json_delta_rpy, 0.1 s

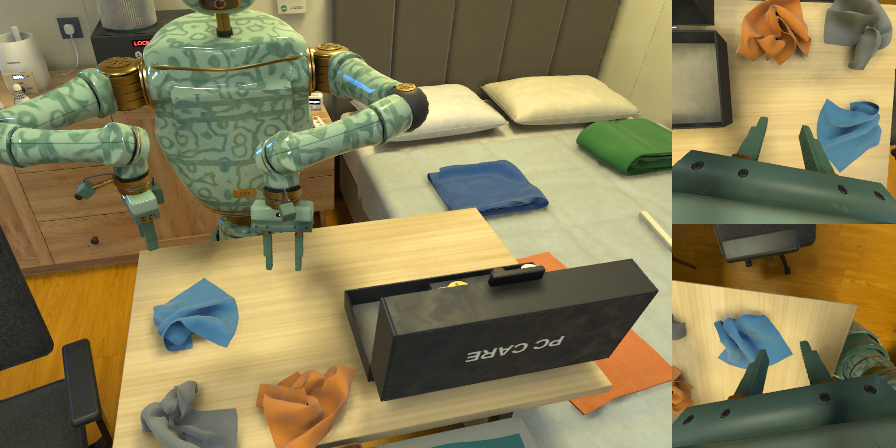R 406 -207 164, 1 0 -100, -94 -35 -1, 45. L 547 53 165, 26 -7 -96, -24 -97 0, 44. Base. Camera 1301 -11 811, -79 17 -59, 21 98 0

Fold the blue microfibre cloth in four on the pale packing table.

{"right": {"position": {"x": 0.2, "y": 1.3, "z": -1.6}, "rotation": {"roll": 0.0, "pitch": 0.0, "yaw": -1.0}}, "left": {"position": {"x": -0.3, "y": -2.5, "z": -1.5}}}
